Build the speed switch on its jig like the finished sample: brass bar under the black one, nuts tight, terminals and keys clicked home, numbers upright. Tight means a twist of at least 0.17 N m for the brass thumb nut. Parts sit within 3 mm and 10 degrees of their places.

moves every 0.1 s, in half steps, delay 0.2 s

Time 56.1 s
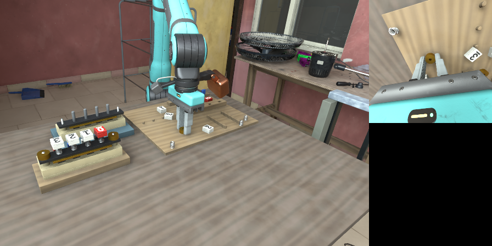C528 R503597422500600501442500581024

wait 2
R490478500498498500500
R476456497498496500500
R446434490500490500500
R417426483500484500500
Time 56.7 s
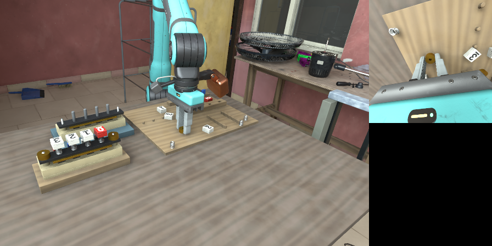C528 R503596422500600500441500581024

R387428473500480500500
R371432472500478500500
R363438470500476502500
R359444470500474502500
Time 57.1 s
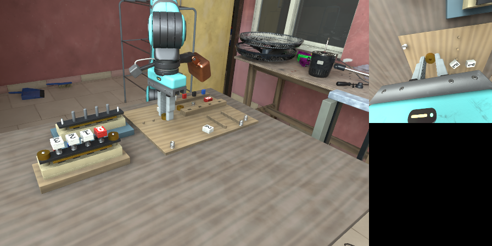C528 R487583418501600500433501574024

R355450468500474502500
R353456469498474502500
R351464467498474502500
R353472469498474502500
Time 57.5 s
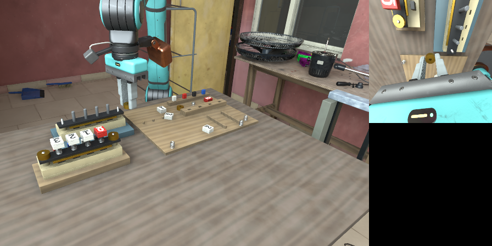C528 R462574412501600501422501563024

R357484468500474502500
R367498472500476502500
R397520477500482502500
R430540486500488502500
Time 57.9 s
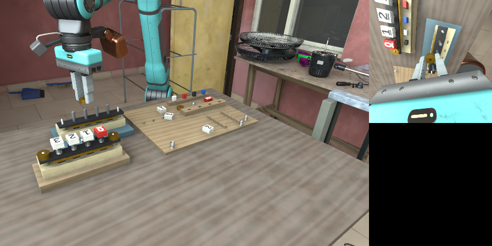C528 R436569406501600500413501549024

R466548493
R486544498
R496526502
hold
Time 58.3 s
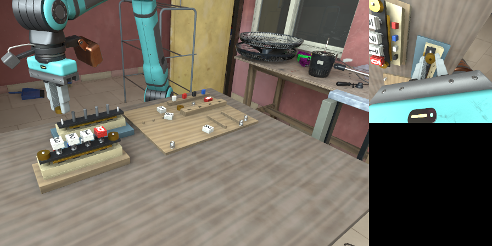C528 R424576403500600500410500543024

hold
R500498502
hold
hold
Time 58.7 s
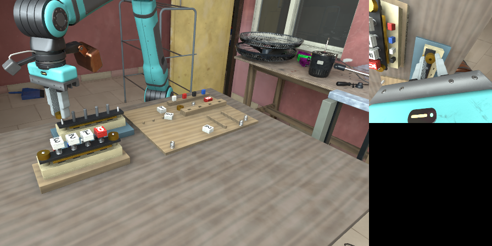C528 R424579403500600500410500543024

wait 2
R500498502
R500502502
R500506502
R500510502
R500510504
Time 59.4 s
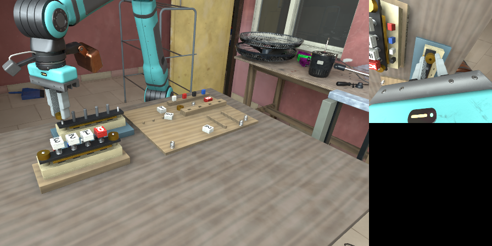C528 R424579403500600500410500543024

R500512504
R500498502
hold
hold
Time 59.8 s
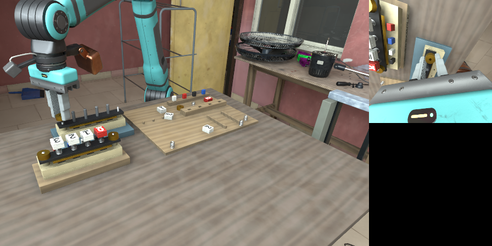C528 R424580403500600500410500543024

R500496504
hold
hold
R500494504
R500492504
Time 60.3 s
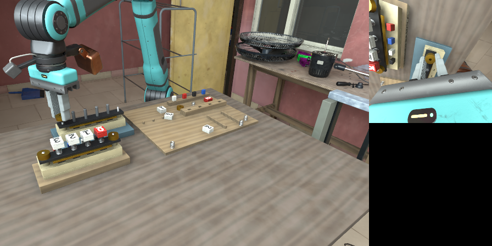C528 R424580403500600500410500543024

R500492506
R500498504
R500504504
R500510502
R500510502
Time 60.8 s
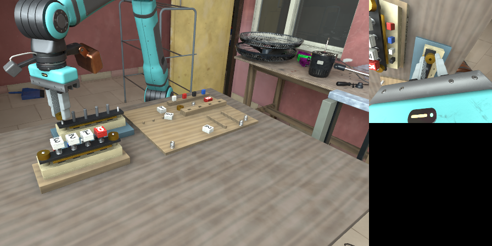C528 R424580403500600500410500543024

R500510502
R500506502
hold
hold
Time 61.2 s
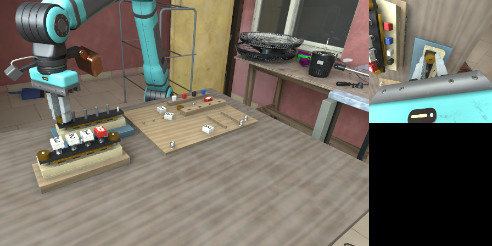C528 R424582403500600500410500543024

R498496502498514500500
R498496502498534500500
R498496502500562500500
R500496502500584500500
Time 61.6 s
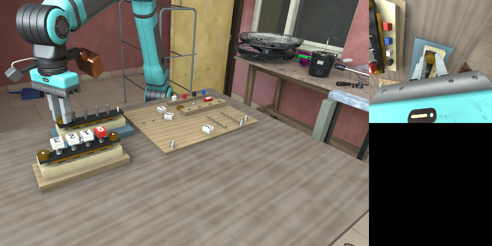C528 R424583403500600500410500544024

R500496502500606500500
R498496502500620500500
R498496504500626500500
R498496504500628500500
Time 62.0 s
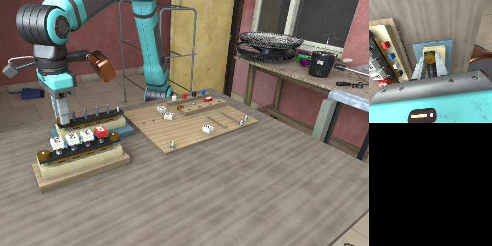C528 R425583403500600500440500580024

R498498504500630502500
R498498504500630502500
R498498504500630502500
R498498506500628500500
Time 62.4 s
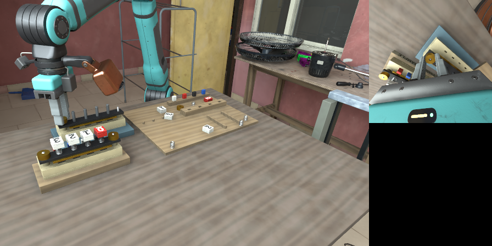C528 R425583403501600500515500599024

R498498506500628500500
R498498506500628500500
R498498506500630500500
R498498508502630500500
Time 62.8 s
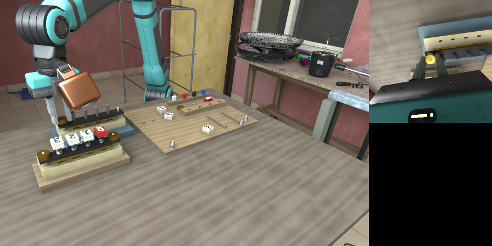C528 R425583403501600500581500558024

R498498508502630500500
R500498508502628500500
R500498506502628502500
R500498502502628502500
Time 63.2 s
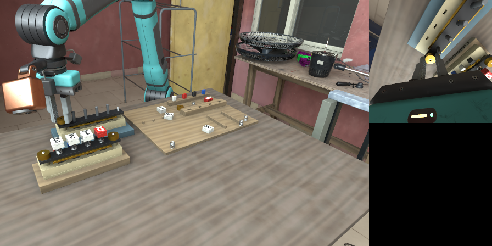C528 R424583403501600499598499482024

R498498502500630500500
R498498502500630500500
R498498504500628502500
R498498504502628502500
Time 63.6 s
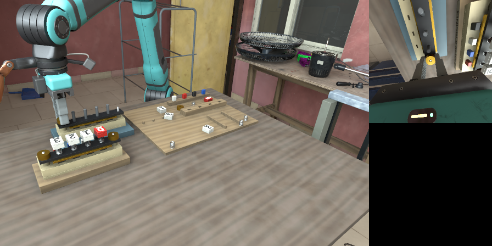C528 R425583403501600500555499416022

R498498504502628500500
R498498506502628500500
R496498506502628500500
R496498506502628500500
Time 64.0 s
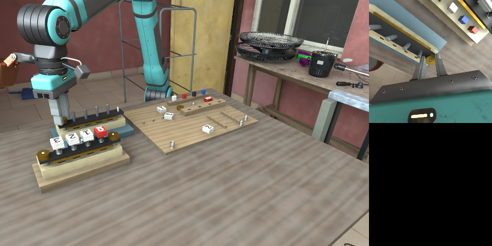C528 R425583403500600499478499402022

R498498506502630500500
R498498508502628500500
R498498508502628500500
R498498508502596498500
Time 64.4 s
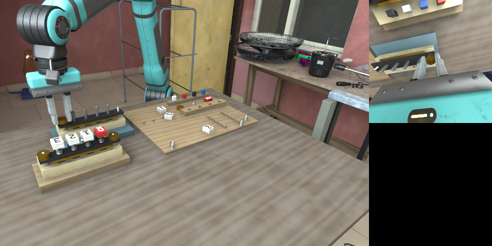C528 R424583403500600499415499448022

R500498508502554498500
hold
hold
hold
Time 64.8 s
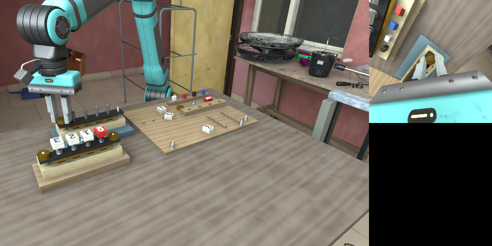C528 R424583403500600499400500508022

R500496502500500500500
hold
hold
hold
R500496504500500500507
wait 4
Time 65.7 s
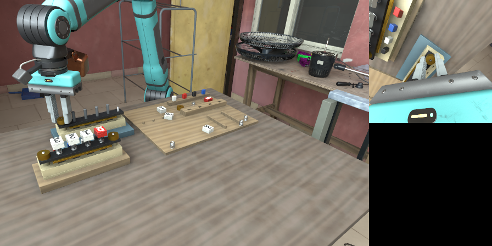C528 R424583403500600498401500510022

R500498502
R500498502
R500490504502498500500
R500482506
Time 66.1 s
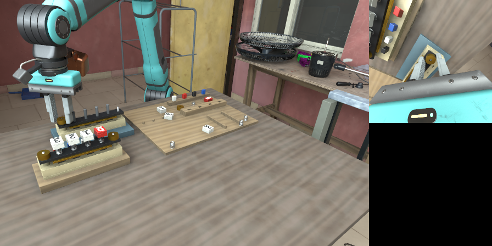C528 R424583403500600499401500510029

R500472506502498500500
R500468504
R500466502
R500472502500492500500
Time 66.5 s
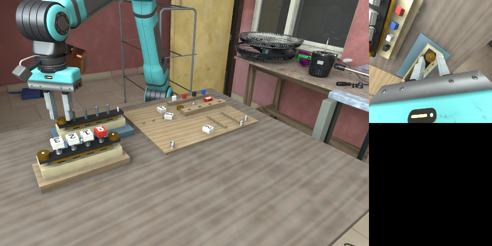C528 R424580403500600500400500509029

R498482500500454500500
R498490502500410500500
R498496502500376500500
R500498504500366500500
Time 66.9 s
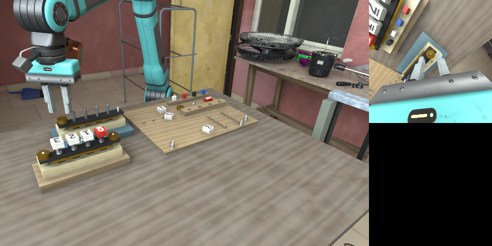C528 R424576403500600500400500494029

R500498502500366500500
R500496502500366500500
R500496502498366500500
R500496504498366500500
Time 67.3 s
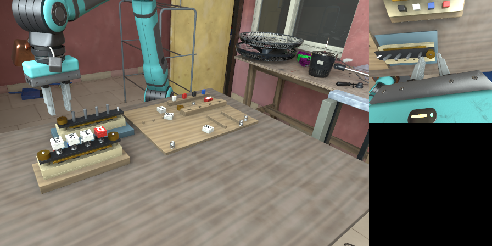C528 R424576403500600500436500423029

R500496504498368500500
R500496502498368500500
R500498502498366500500
R500498502498366500500
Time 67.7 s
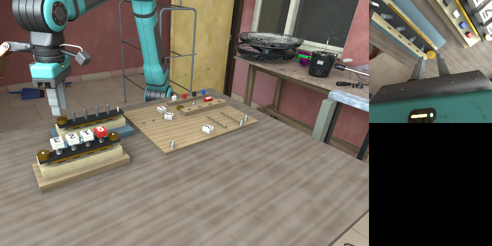C528 R424576403500600500514500401029

R500498504500366500500
R500496502500366500500
R500496502500366500500
R500496502498368500500
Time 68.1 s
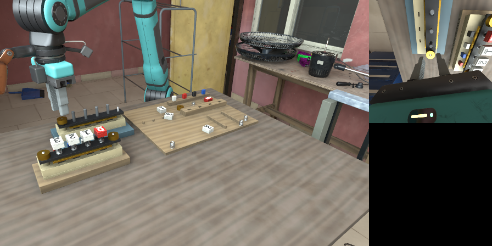C528 R424576403500600500583500444029

R500496504498368498500
R498496504500366498500
R498498502500366500500
R498498502500366500500
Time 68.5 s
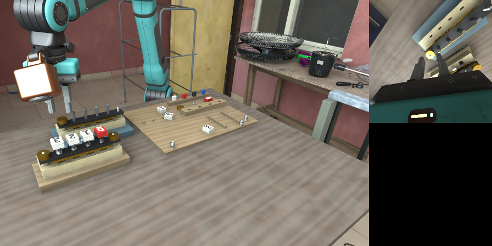C528 R425576403500600500597500524029

R500498502500368500500
R500496504500366498500
R500496502500366500500
R500498502500366500500
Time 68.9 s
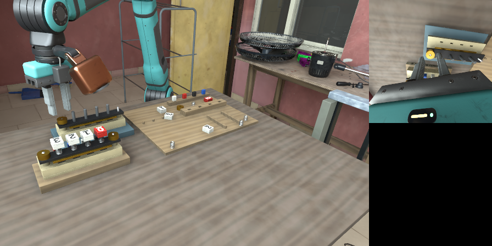C528 R424576403500600500547500588029

R500504502500368500500
R500514502502368500500
R500522502502374500500
R500528502500382500500
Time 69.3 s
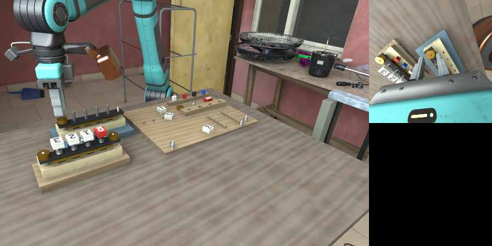C528 R424577403500600499466501594029

R500526502500404500500
R498520504500428500500
R500510504500458500500
hold
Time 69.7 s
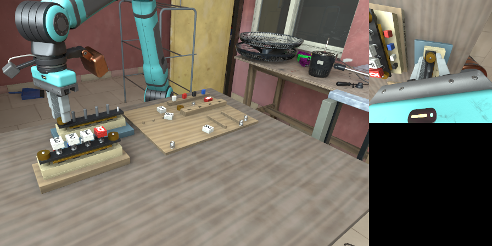C528 R424582403500600500414500551029

R500498502
R500498502500500502500
hold
hold
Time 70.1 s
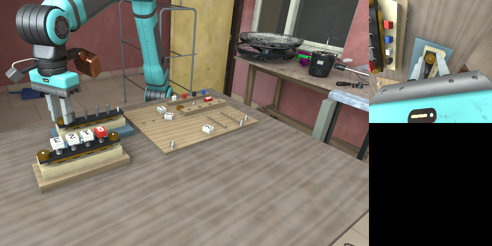C528 R424583403500600500408500539029

R500496502500516500490
R498496502500534500500
R498496502500562500500
R500496502500584500500
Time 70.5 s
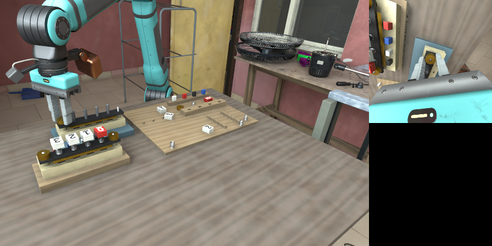C528 R424583403500600500410500543024

R500496502500606500500
R500496502498620500500
R500496502498628500500
R500496502498630500500
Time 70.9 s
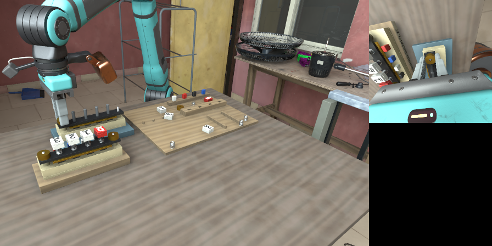C528 R424583403500600500445500583024

R498496502500630500500
R498496504500628500500
R498496504498628500500
R500496504498628500500
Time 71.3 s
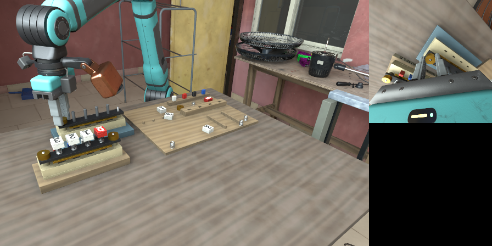C528 R424583403500600501522499597024

R500496504500630500500
R500496504500630500500
R500496504500630500500
R500496504500630500500
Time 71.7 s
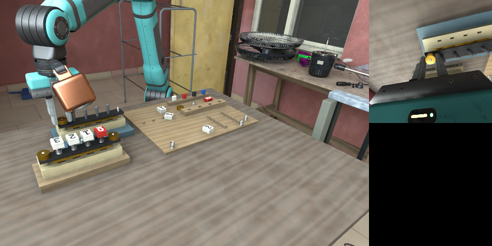C528 R424583403501600500586499551024

R500496504500630500500
R500496504500628500500
R500496504500628500500
R500496504500628500500
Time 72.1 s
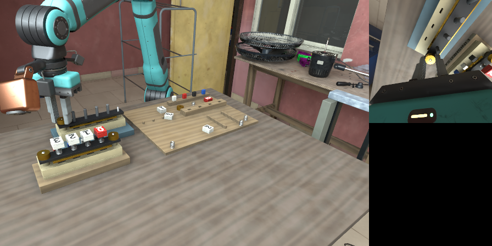C528 R424583403501600500596499473024

R500496504500630500500
R500496504500630500500
R502496504500630500500
R502496504500628500500
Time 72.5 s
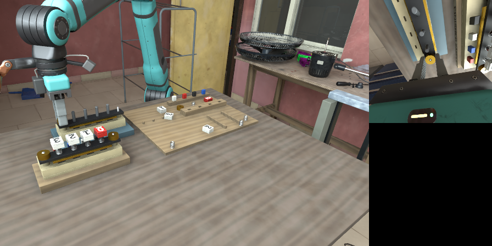C528 R424583403500600499547499412024

R502496504500628500500
R502496504500630498500
R502496504500630498500
R500496502500630498500
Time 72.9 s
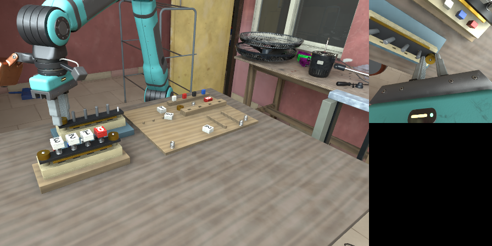C528 R424583403500600499469499405024

R500496502502628500500
R500496502502628498500
R502496502500628498500
R500496502500598498500
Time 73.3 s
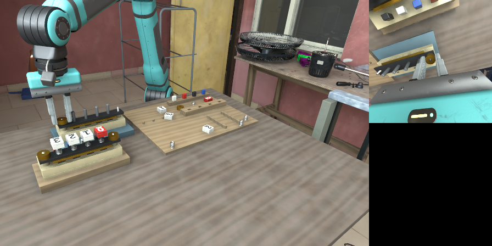C528 R424583403499600500410499456024

R500496502500554500500
hold
hold
hold
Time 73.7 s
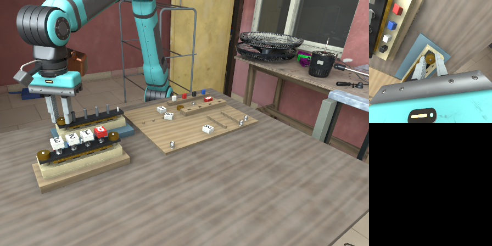C528 R424583403500600500400500509024

R500496502500500500510
R500496502500500500505
hold
hold
R500496502
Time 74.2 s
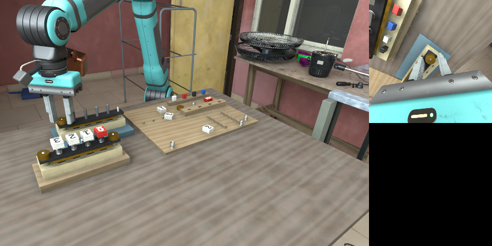C528 R424583403500600500400500509032

R500488502
R500478502
R500468504
R500466504
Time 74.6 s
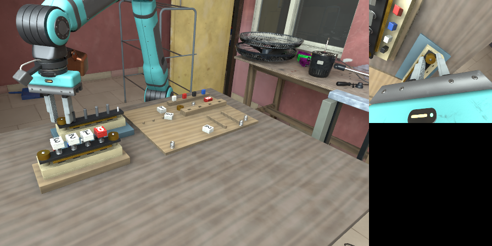C528 R424583403500600500400500509029

R500468504
R500474502498486500500
R500484502498444500500
R500492502500402500500
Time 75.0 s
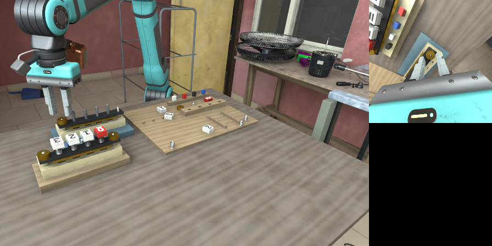C528 R424577403500600500400500509029

R498496502500374500500
R498498502500368500500
R500496504500366500500
R500496504500366500500
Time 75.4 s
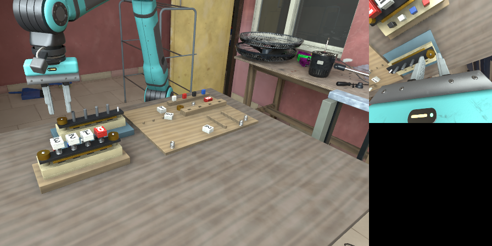C528 R424576403500600500412500452029

R500496502500366500500
R500498502498366500500
R500498502498366500500
R500498504498366500500
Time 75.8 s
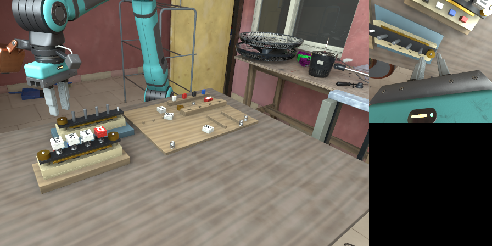C528 R424576403500600500477500403029

R500496504498366500500
R500496502498366500500
R500496502498368500500
R500498502500368500500
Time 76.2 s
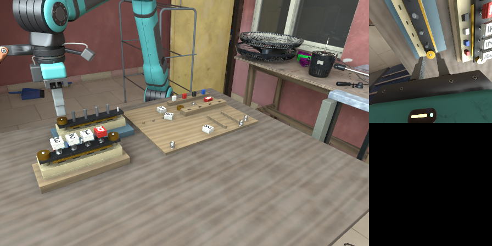C528 R424576403500600500557500418029

R500498504500368500500
R500496502500366500500
R498496502500366498500
R498496502500366498500
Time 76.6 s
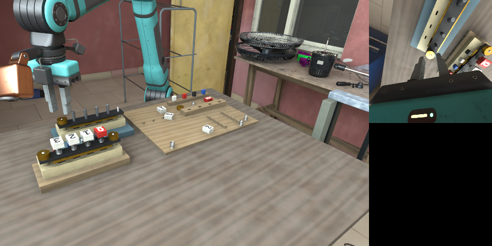C528 R425576403500600500599500487029

R498498504500366498500
R500496504498366500500
R500496504498366500500
R500496502500368500500
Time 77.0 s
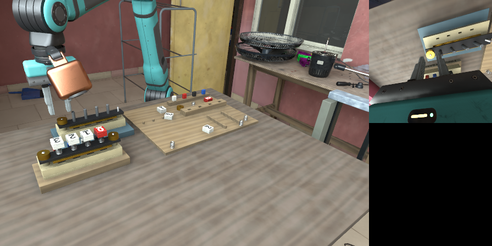C528 R424576403500600500576500565029

R500498502502368500500
R500500500502368500500
R500508502500366500500
R500514502500368500500
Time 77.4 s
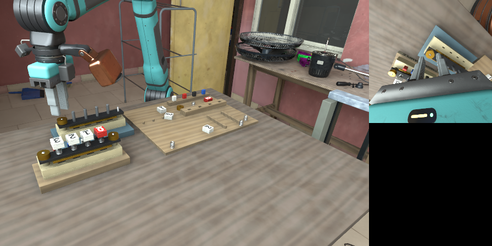C528 R424576403500600500503500600029

R500524504500374500500
R500528502500386500500
R500528502500408500500
R498520502500434500500
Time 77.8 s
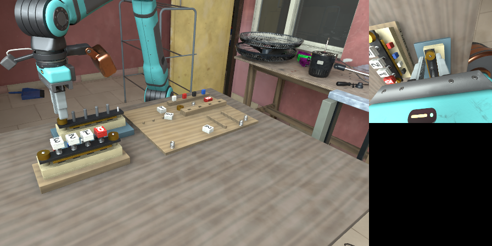C528 R424579403500600499430500571029

R500510502500462500500
hold
hold
hold
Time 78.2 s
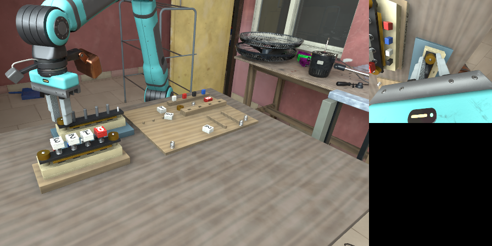C528 R424583403500600500408501539029

R498496504500518500491
R498496504500536500500
R500496502500562500500
R500496502500584500500
